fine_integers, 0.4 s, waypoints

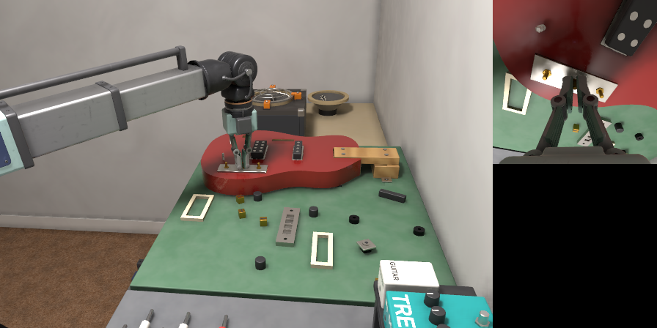R 611 -527 70, 0 0 -100, 42 -91 0, 5. Base. Camera -322 -708 526, 88 16 -44, 16 -99 -5
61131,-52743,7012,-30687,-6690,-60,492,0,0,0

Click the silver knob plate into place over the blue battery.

61138,-52718,6587,-30642,-6690,-4,0,0,2,0
